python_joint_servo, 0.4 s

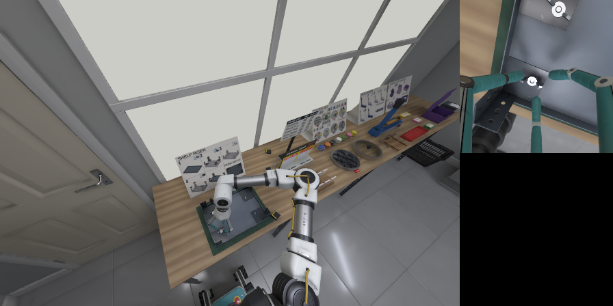R joints 113 50 -108 116 -75 77 -17, 416 -111 48, -13 12 -98, -19 -98 -10, 45, tips 0 -28 200, 25 14 199, -25 14 200. Torso joints 242. Base. Camera 171 -42 960, 59 -29 -75, -44 -90 0
arm.servo_j([1.971, 0.868, -1.893, 2.030, -1.305, 1.335, -0.294])
arm.gripper.move(0.045)
arm.move_thumb(0.000, -0.028, 0.200)
arm.move_index(0.025, 0.014, 0.199)
arm.move_middle(-0.025, 0.014, 0.200)
torso.move(0.242)
base.move(0.000, 0.000, 0.000)

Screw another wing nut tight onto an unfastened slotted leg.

arm.servo_j([1.926, 0.887, -1.846, 2.011, -1.312, 1.361, -0.937])
arm.gripper.move(0.044)
arm.move_thumb(0.000, -0.028, 0.199)
arm.move_middle(-0.024, 0.014, 0.200)
torso.move(0.243)
